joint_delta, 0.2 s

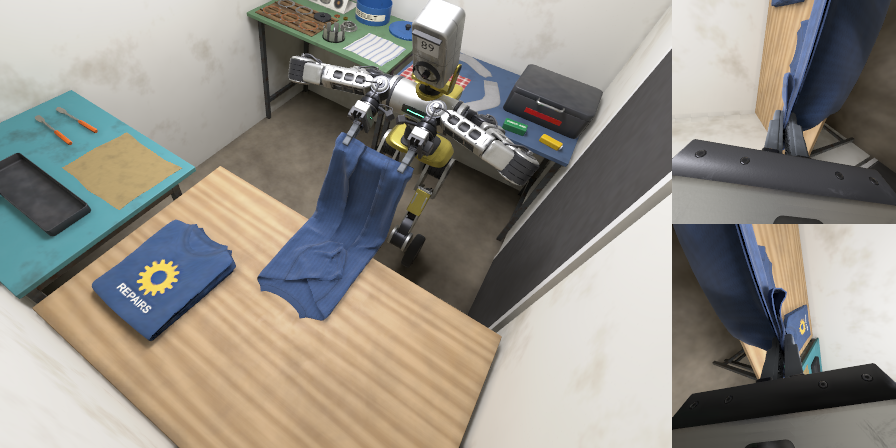R joints 110 38 -78 138 59 -103 3, 415 -105 1080, 86 0 -51, 51 0 86, 4. L joints 112 35 -80 137 59 -102 5, 414 93 1081, 86 -1 -51, -51 1 -86, 5. Torso joints 316. Base. Camera 1214 308 1841, -53 -28 -80, -55 83 8

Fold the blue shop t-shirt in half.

R500499499500499499500496 L500501500500499501501502 B500500500
